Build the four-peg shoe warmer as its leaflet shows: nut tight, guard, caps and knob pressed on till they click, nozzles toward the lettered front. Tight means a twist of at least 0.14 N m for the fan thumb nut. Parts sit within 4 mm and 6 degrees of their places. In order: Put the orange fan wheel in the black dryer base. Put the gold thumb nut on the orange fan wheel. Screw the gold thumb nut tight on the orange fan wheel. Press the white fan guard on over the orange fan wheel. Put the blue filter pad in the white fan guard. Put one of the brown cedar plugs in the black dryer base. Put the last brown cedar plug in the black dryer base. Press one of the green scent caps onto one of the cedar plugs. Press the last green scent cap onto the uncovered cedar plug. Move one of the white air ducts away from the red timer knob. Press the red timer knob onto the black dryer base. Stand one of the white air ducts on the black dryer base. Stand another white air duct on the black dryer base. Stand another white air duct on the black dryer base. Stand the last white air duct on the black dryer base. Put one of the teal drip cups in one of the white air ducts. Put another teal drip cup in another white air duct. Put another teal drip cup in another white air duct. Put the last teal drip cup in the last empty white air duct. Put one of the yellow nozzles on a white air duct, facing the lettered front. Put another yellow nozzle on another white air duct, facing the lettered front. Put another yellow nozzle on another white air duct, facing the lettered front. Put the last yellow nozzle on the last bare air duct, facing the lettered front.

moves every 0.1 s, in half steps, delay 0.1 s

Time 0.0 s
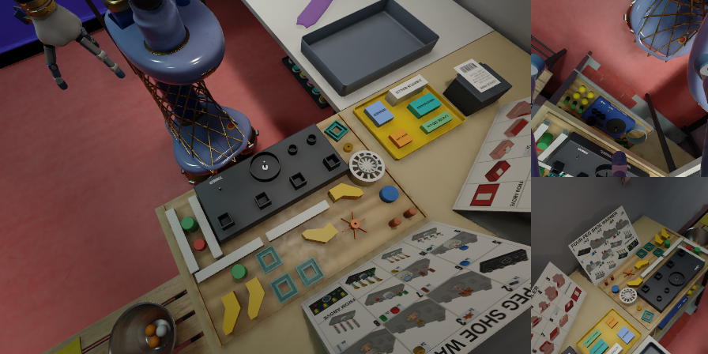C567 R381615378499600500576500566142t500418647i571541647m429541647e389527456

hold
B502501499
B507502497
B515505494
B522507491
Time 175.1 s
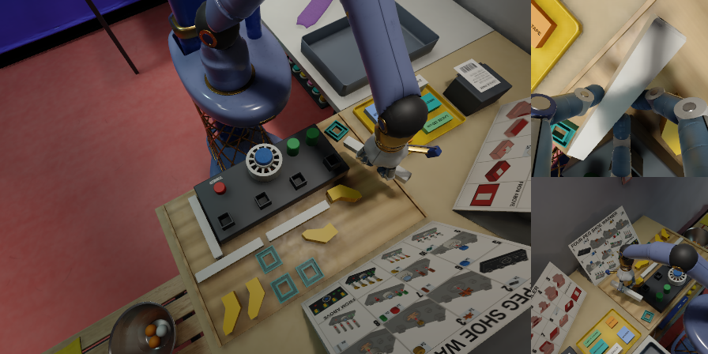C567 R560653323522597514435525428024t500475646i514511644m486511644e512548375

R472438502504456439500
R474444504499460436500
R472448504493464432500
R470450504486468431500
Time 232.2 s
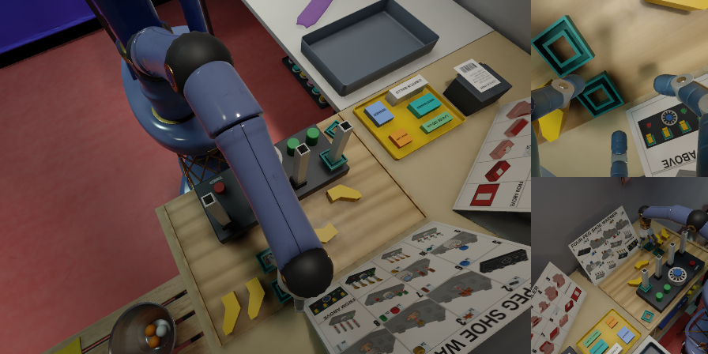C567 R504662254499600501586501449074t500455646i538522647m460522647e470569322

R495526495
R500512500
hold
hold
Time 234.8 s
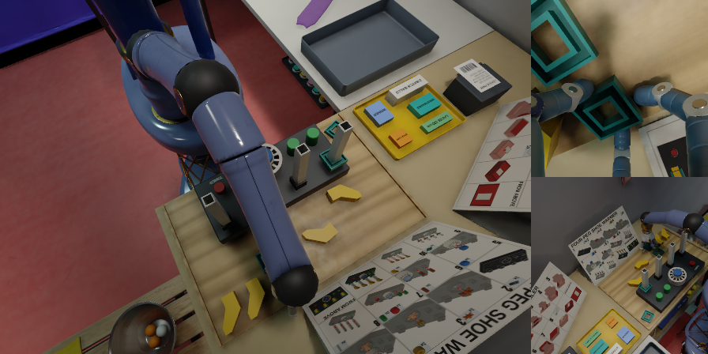C567 R502676252499600500586501449049t500464646i521512643m470521646e472576319

R500484500500502500500
R501466504500508500500t500509498m508487497
R505438522500516500500
R510416541500526502500
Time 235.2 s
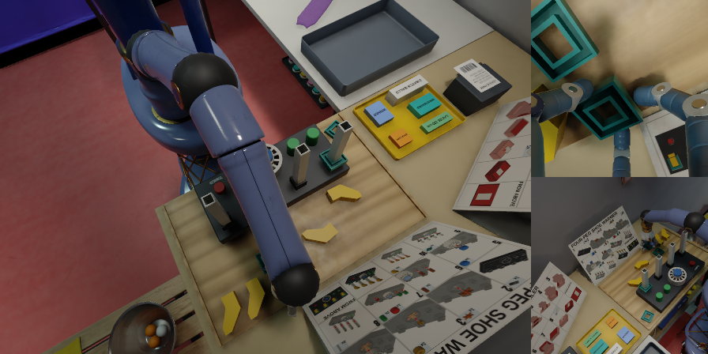C567 R502670253499600500583501445049t500463646i521512643m470521646e471574319

R515406563500538502500
R519402576502550502500
R518400582504564501500
R516400583505574503500
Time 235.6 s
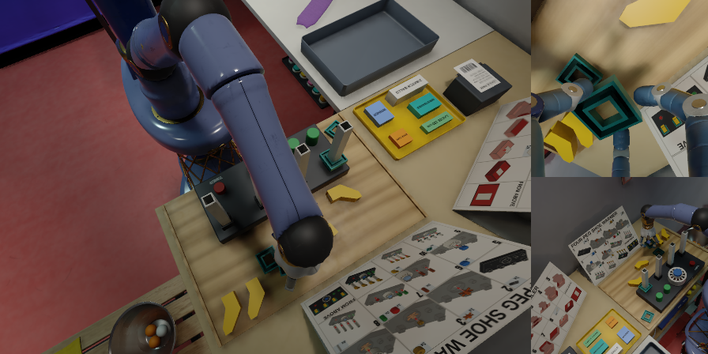C567 R505650266499600500562501422049t500463646i521512643m469520646e471558332

R516400583505582503500
R513402581505586503500m508487497e494454576
R511400581503588504500
R512402585501582506500
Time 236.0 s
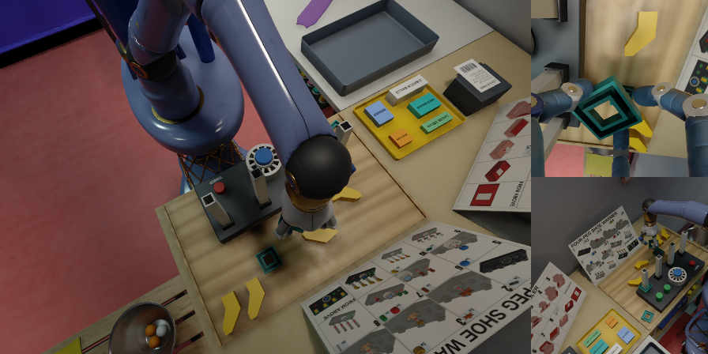C567 R508628284499600502505502400049t500463646i521512643m469520646e470545349

R510410589501570506500
R511422591503558504500
R510456587502542502500
R507492576502528502500
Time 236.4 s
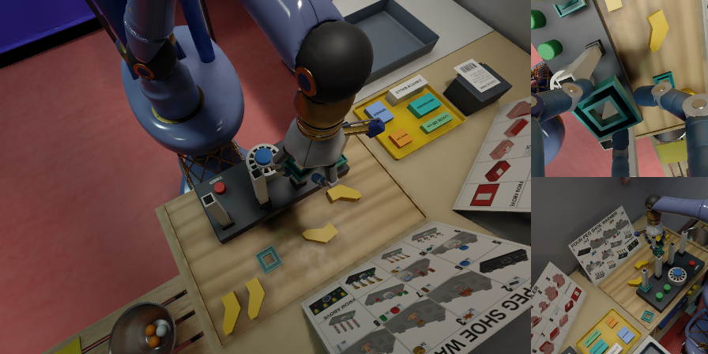C567 R511610303498600502457501410049t500463646i521512643m468520647e463536364

R507514552502518502500
R504522526500512502500
R501518508500506502500
hold
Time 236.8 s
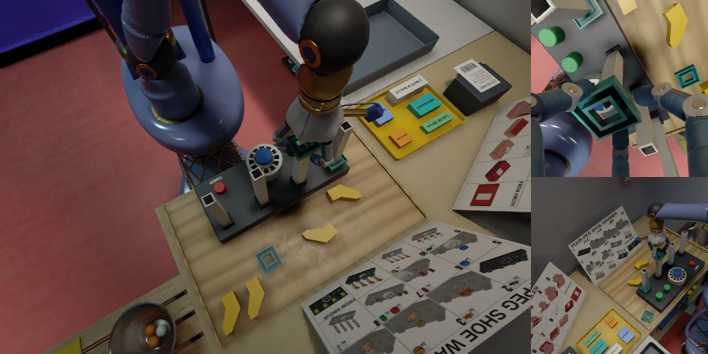C567 R512614312497600502446500416049t500463646i521512643m468520647e459534370

hold
hold
R500502500500498498500m508487497
R502506500496496499500
R502508500494496499500
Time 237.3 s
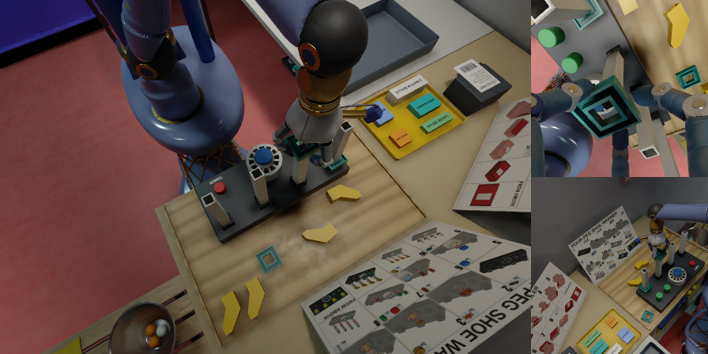C567 R512614312498600502447501415049t500463646i521512643m468519647e459534370

R502510500
R500510500498498498500
R500512500
R500510500
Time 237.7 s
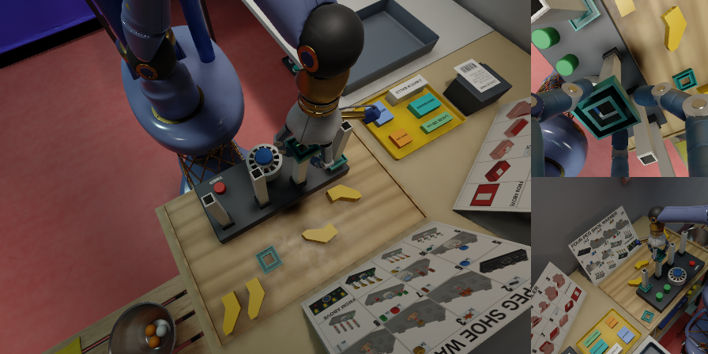C567 R512616312499600499448499414050t500463646i521512643m468519647e459533371

R500510500
R500510500
hold
hold
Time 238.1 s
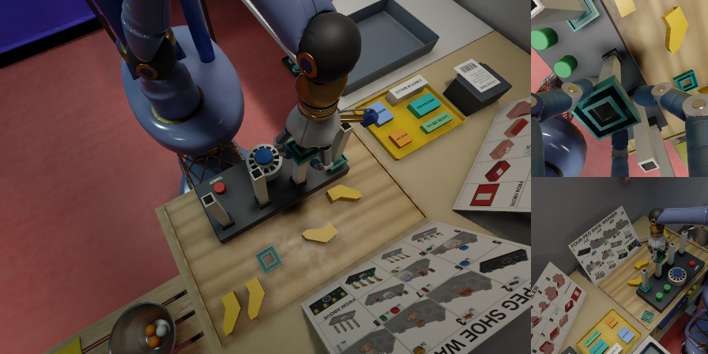C567 R512619312499600499448499414050t500463646i521512643m468519647e459534371

R500502500
R500510500506498503500
R502522500513498506500
R503542495522498511500
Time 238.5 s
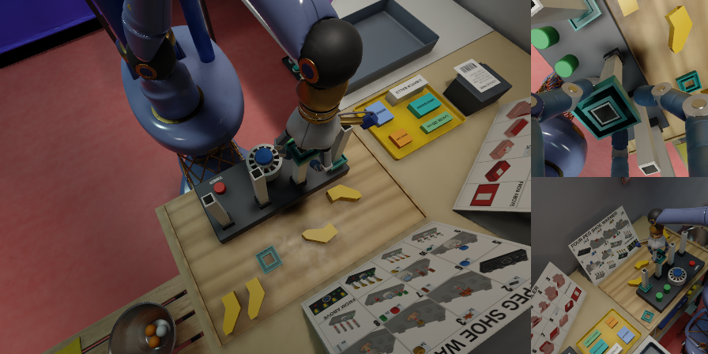C567 R512620312497600502449501414050t500463646i521512643m468519647e461534370

R503560495531498518500
R503568494537498521500
R501572494539500521500
R501572496537500519500
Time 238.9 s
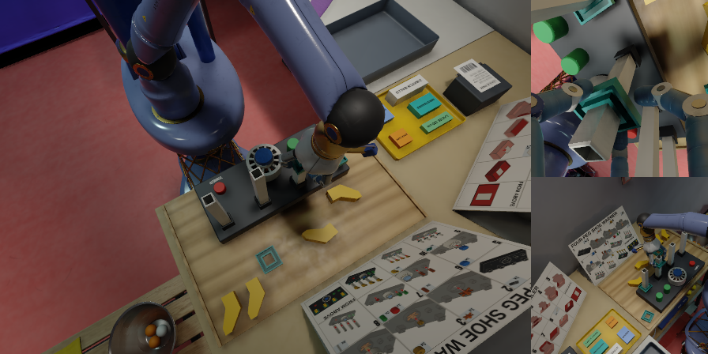C567 R513633312483595525449514415049t500463646i521512643m467519647e474545360

R501572496529500516500
R500572498518500510500e534560467
R500570500e526542484
R502558500e515526494
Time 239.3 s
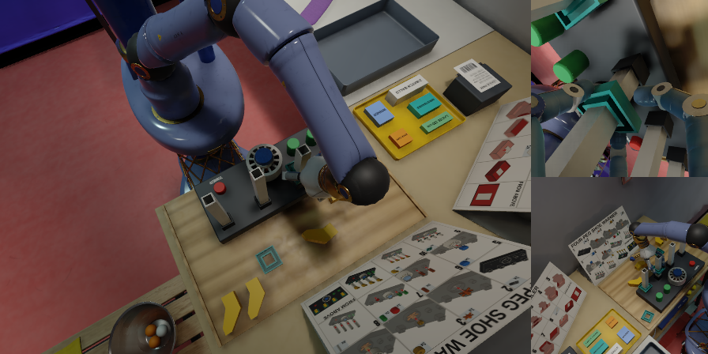C567 R512651312474587542447524419048t500465646i521512643m468517647e486563348

R500544500
R500530498
R500520498m510490496
R500510500
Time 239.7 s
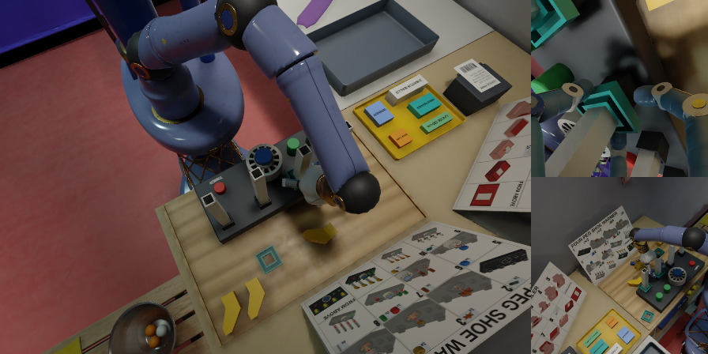C567 R512658312474587542447524419049t500463647i521512643m467518647e488566346

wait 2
Rt500507498m509491497
Rt500502499m503497499
Rt500499500m499500500
Rt500499500i501501500m499500500
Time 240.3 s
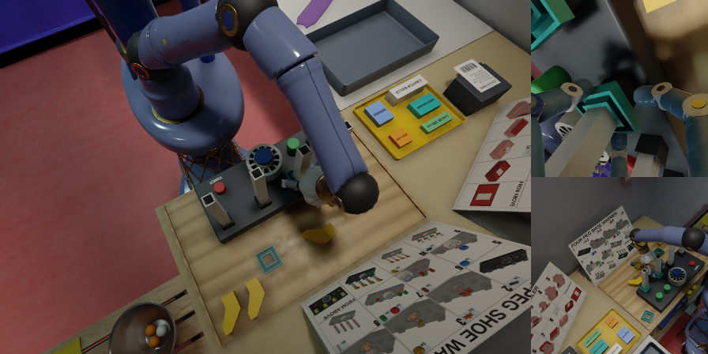C567 R512659312474587542447523419051t500463646i521512643m466519647e488566346

Rt500498500i502501500m499500500
Rt500498500i503502500m498501500
Rt500495500i508504501m495502500
Rt500494500i514508503m494504500
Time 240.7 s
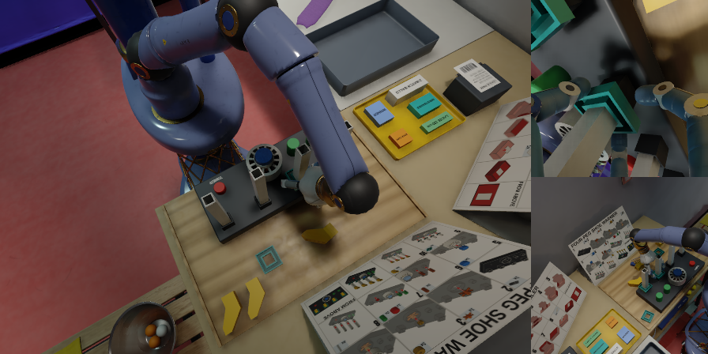C567 R512659312474587542447523419055t500460647i522513643m464520647e488566346

Rt500496500i513507503m496502500
Ri509505502m500501500
Ri505503501
hold
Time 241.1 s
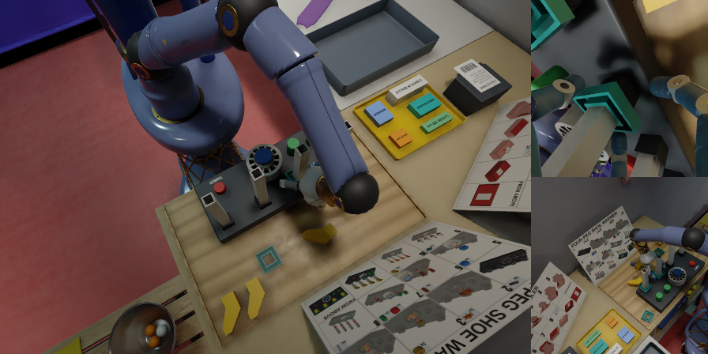C567 R512659312474587542447524419072t500455647i536521646m460523647e488566346

R500496498
R503488494500498498500
R506478487499492496500
R510466470497482492500
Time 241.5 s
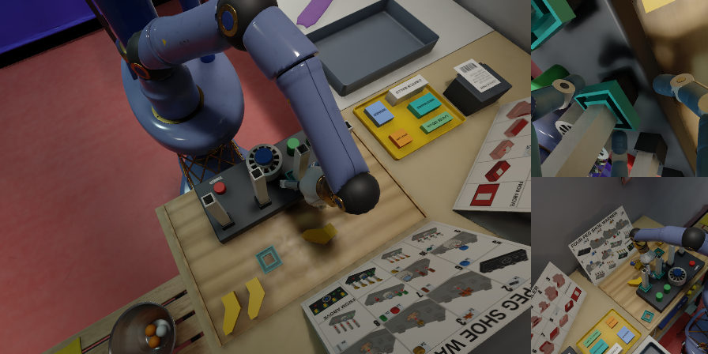C567 R513658311474587542448524418074t500455647i538522647m460523647e488566346

R511460450496470488500
R504472429495452480500
R494488414494436475500
R478498418492426471500
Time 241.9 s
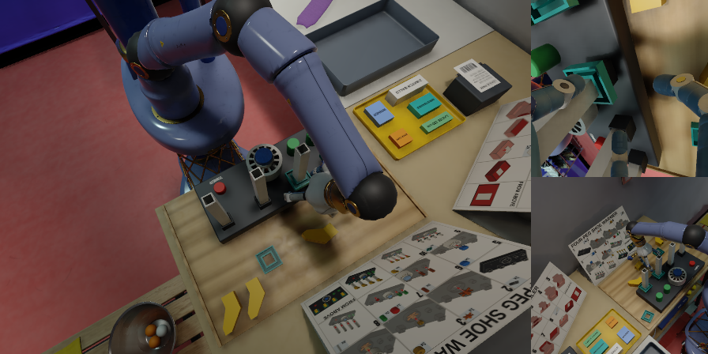C567 R515651301474590534471526408074t500455647i538522647m461523647e486566342

R464504430492424469500
R453510440490422469500
R450516444490422471500
R444526445488420473500
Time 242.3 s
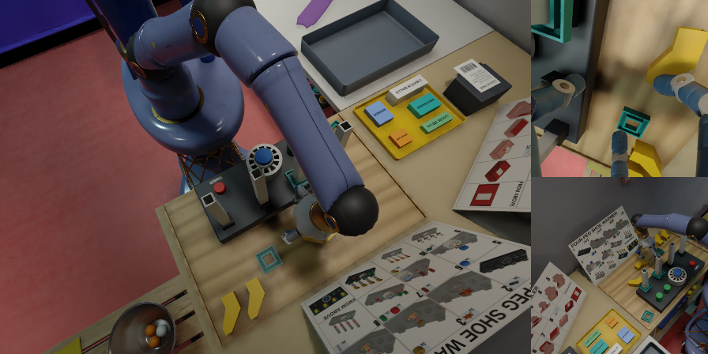C567 R507653283483597514538520410074t500455647i538522647m461523647e476558338

R438536444488424475500e453470482
R442548449491438479500
R454556460494454485500
R472548476495470491500
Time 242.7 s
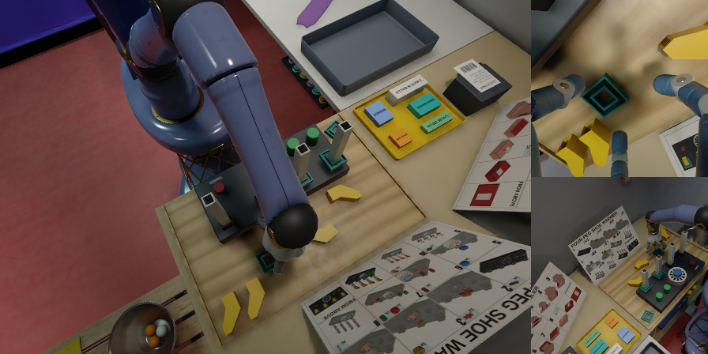C567 R495662271495600502580505440074t500455647i538522647m461523647e467555332

R489534491497484494500
R498518500
hold
hold
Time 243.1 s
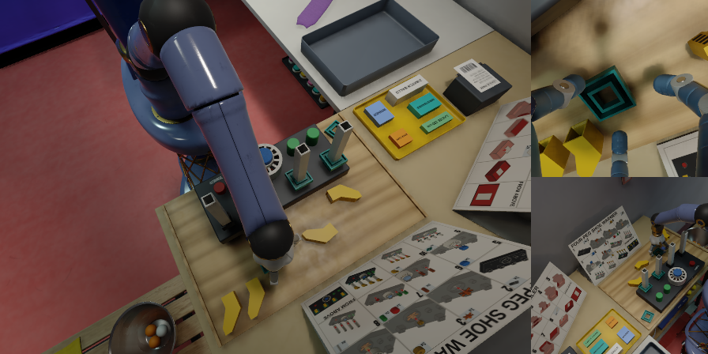C567 R492668269499600500586501449074t500455647i538522647m461523647e466556329

hold
R500506500
R500514500498500500500
R500524500
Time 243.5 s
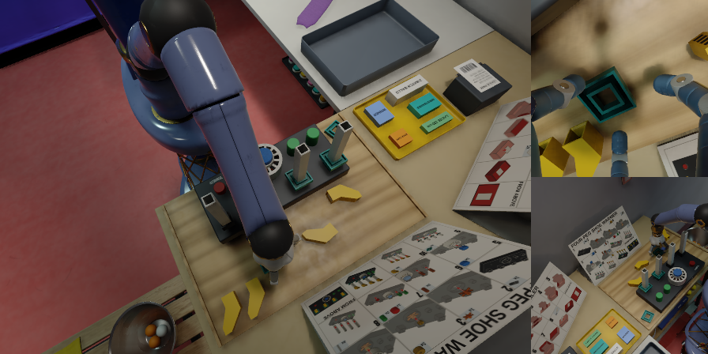C567 R492670269499600500586501449074t500455647i538522647m461523647e467557329

R500530500
R498526500
R500518500
R500510500
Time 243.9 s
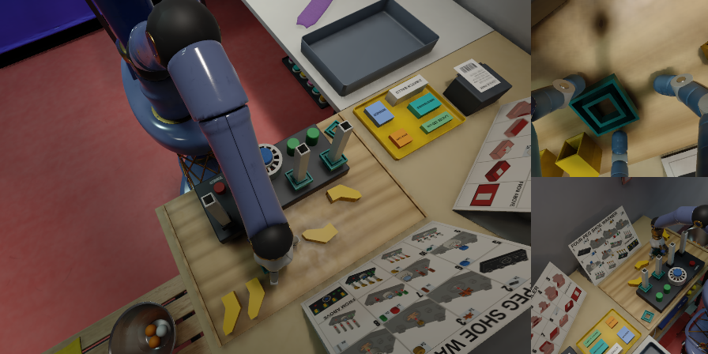C567 R492675269499600499586501449074t500455647i538522647m461523647e468559328

hold
hold
Rt500503500i497499500m503498500
Rt500508500i493496500m507495500
Rt500512500i490494500m511494500
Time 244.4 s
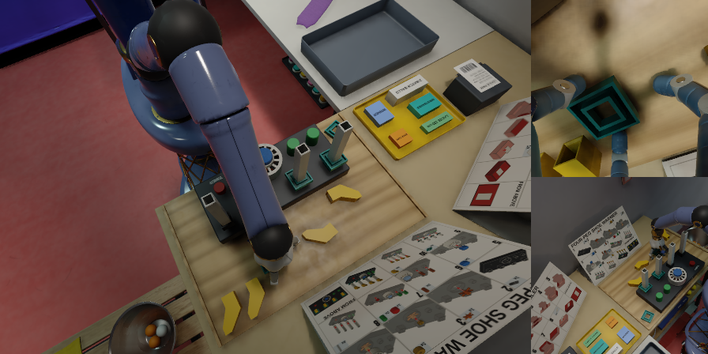C567 R492675269499600499586501449071t500457647i537522647m462522647e468560327

Rt500502499i497498499m503498499
Rt500504499i494497498m507496498
Rt500507498i492495497m510492496
Rt500509498i492495498
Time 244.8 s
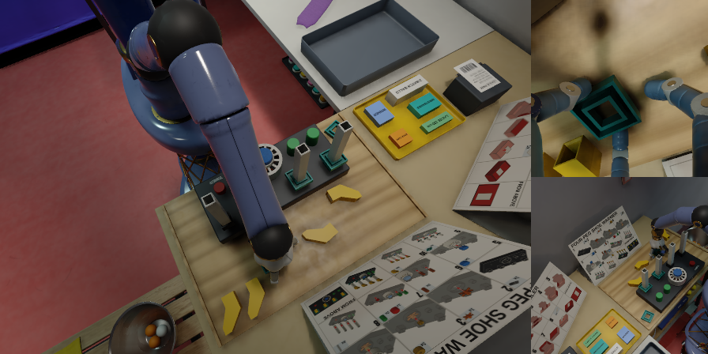C567 R492675269499600499586501449055t500462646i527516645m469520646e468560327

Rt500511498i493496498m510491497
Rm508490498
Rm508489498
Rm508487497
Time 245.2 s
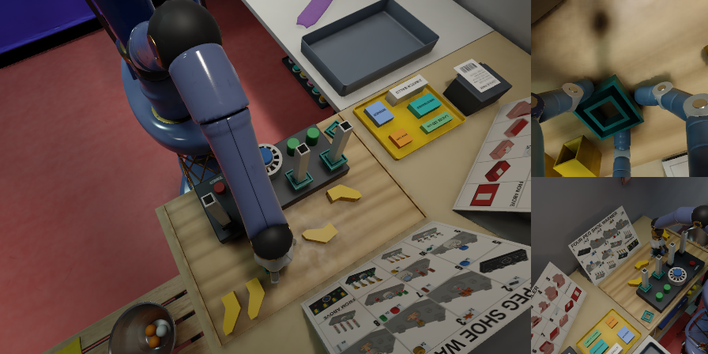C567 R492675269499600499586501449049t500464646i521512643m470521646e468560327

R500496500
R500486500500504500500
R500472500500508500500
R501446504500514500500
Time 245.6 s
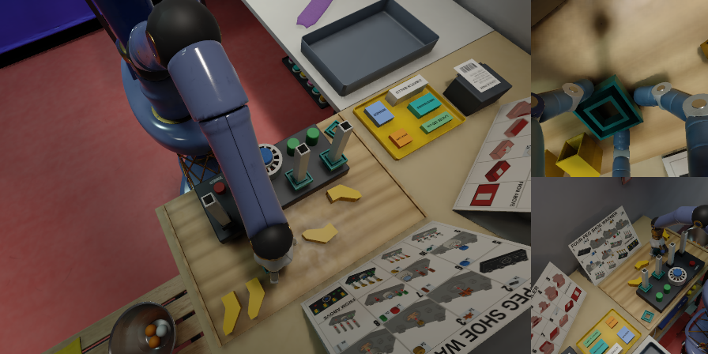C567 R492673269499600500585501447049t500464647i521512643m469521646e468559328

R501420508500524500500
R501402520502542500500
R500392528502558500500
R498392533504570499500m508486497
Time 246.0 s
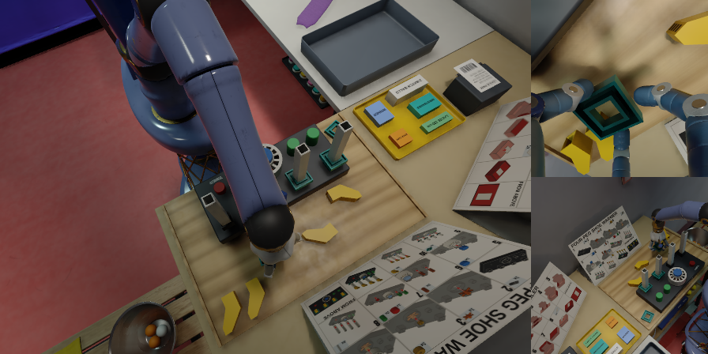C567 R493655272499600500569500428049t500464647i521512643m469521646e465551335

R496394533506582499500
R495394533504588501500
R493396535505588503500e489470554
R491396540503584504500
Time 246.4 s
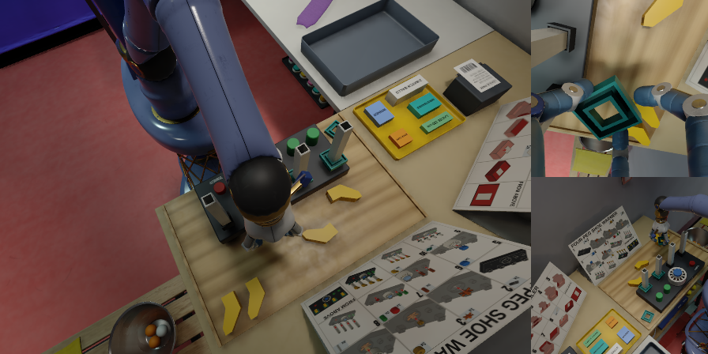C567 R492632279500600501515501401049t500464647i521512643m468520647e461541347

R490398544501578506500
R487412552501564506500
R486434559501550504500
R486470560502536502500
